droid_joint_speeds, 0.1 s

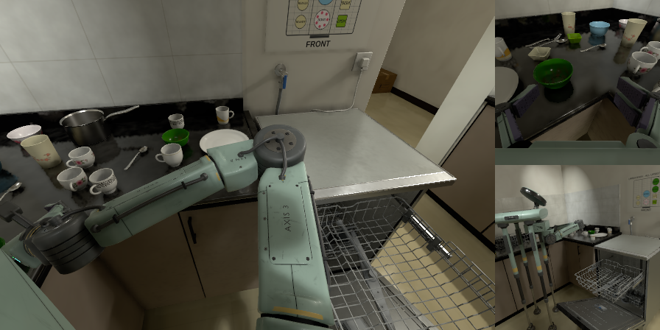R joints -22 103 -91 130 34 -50 -100, 198 585 946, -18 89 -43, 98 20 0, 120. Torso joints 605. Base. Head 32 39. Camera 229 45 1346, 66 41 -63, 52 -85 0

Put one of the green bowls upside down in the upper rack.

[-0.44, -0.07, -0.07, -0.27, -0.08, 0.13, -0.05, 0.00, 0.000, 0.000, 0.000, 0.00, 0.00, 0.00]
